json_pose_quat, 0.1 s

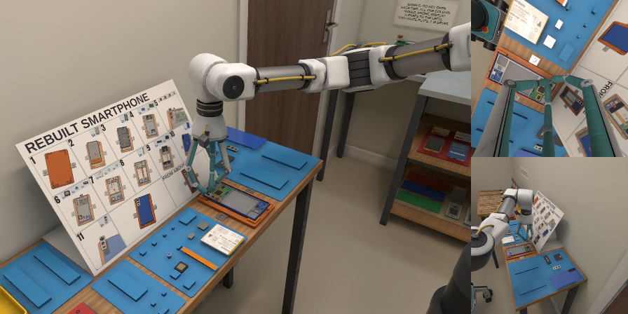R 585 -61 50, -1 9 -100, 100 -5 -2, 5, tips 0 -5 197, 11 3 199, -9 1 199. Base. Camera 149 524 612, 44 -72 -54, -85 -53 1
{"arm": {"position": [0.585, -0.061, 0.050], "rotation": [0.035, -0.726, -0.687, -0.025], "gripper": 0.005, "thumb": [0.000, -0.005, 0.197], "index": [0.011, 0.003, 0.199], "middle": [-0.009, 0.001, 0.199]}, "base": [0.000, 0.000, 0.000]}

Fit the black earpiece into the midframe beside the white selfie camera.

{"arm": {"position": [0.595, -0.104, 0.046], "rotation": [0.035, -0.724, -0.688, -0.035], "gripper": 0.000, "thumb": [0.000, -0.004, 0.196], "index": [0.000, 0.000, 0.196], "middle": [0.001, -0.001, 0.195]}}
